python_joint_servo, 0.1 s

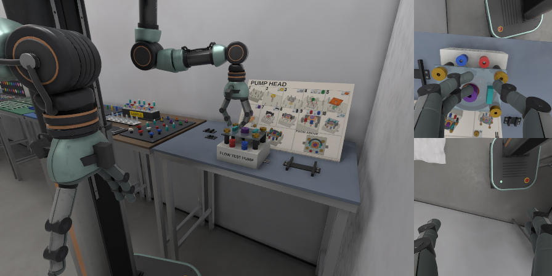R joints -44 19 125 14 -80 -79, 182 -290 137, 0 0 -100, 0 100 0, 126, tips 0 -75 146, 12 74 147, -12 74 147. L joints -15 3 111 3 -96 -15, 332 247 146, 0 0 -100, -96 28 0, 29, tips 0 23 145, 12 -22 146, -12 -22 146. Torso joints 945. Base. Camera 412 -512 374, -22 91 -35, 97 23 -2
right.servo_j([-0.769, 0.326, 2.188, 0.236, -1.398, -1.382])
right.gripper.move(0.126)
right.move_thumb(0.000, -0.075, 0.146)
right.move_index(0.012, 0.074, 0.147)
right.move_middle(-0.012, 0.074, 0.147)
left.servo_j([-0.268, 0.044, 1.941, 0.045, -1.668, -0.268])
left.gripper.move(0.029)
left.move_thumb(0.000, 0.023, 0.145)
left.move_index(0.012, -0.022, 0.146)
left.move_middle(-0.012, -0.022, 0.146)
torso.move(0.945)
base.move(0.000, 0.000, 0.000)

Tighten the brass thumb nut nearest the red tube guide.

left.servo_j([-0.345, 0.083, 1.983, 0.080, -1.633, -0.373])
